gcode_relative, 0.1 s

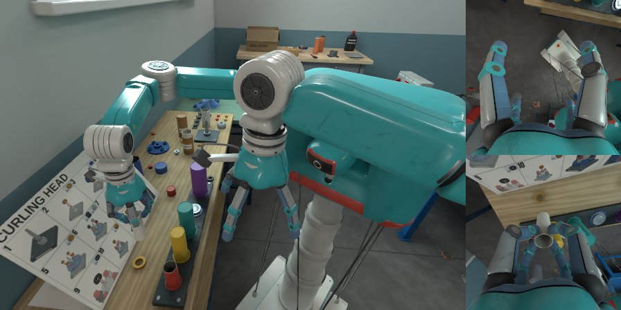R 515 -306 202, 0 0 -100, -93 36 0, 24, tips 0 -17 123, 18 0 123, 0 20 124, -19 0 123. L 415 -22 357, 0 0 -100, -1 -100 0, 126, tips 0 73 123, 73 0 123, 0 -73 123, -73 0 123. Base. Camera 659 130 663, -62 -53 -57, -66 75 2

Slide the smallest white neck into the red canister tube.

T1 G91 G1 X0.4 Y-0.4 Z-0.5 A0.0 B0.0 C0.0 S8.9
T2 G91 G1 X0.9 Y0.0 Z-0.3
M100 (base) 0.3 -0.2 0.2
